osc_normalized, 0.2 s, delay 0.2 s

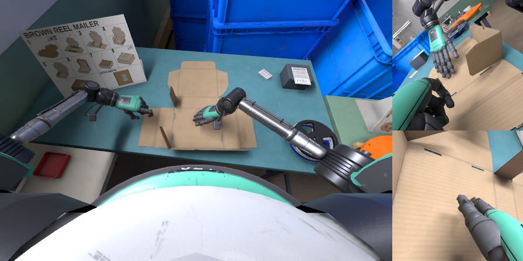R 385 -82 22, -12 -27 -96, 48 83 -30, 29, tips 55 104 74, 27 143 97, 5 153 102, -18 145 97, -40 123 86. L 420 235 40, -2 -30 -95, 3 95 -30, 30, tips 16 -16 107, 16 -78 108, 6 -43 74, -10 -40 66, -22 -39 60. Base. Head 0 63. Camera 66 -1 627, 44 0 -90, 0 -100 0

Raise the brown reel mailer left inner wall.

[0.000, 0.000, 0.000, 0.000, 0.000, 0.000, 0.70, 0.000, 0.000, 0.000, 0.000, 0.000, 0.000, 0.000, 0.000, 0.000, 0.000, 0.000, 0.000, 0.000, 0.000, 0.000, 0.000, 0.018, -0.065, 0.045, 0.001, -0.001, 0.38, 0.000, 0.000, 0.000, 0.000, 0.000, 0.000, 0.000, 0.000, 0.000, 0.000, 0.000, 0.000, 0.000, 0.000, 0.000, 0.000, 0.000, 0.000, 0.000, 0.000]
